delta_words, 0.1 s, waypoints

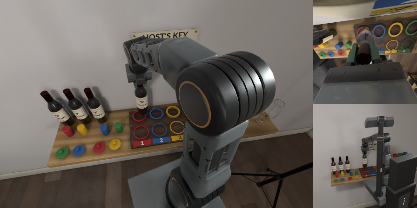R -72 431 476, -6 97 25, 98 0 22, 28. Base. Camera 686, 0 77 64, 100 0 0

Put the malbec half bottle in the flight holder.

R right 62 down 5 near 1 ccw 1 close 28 B500500500
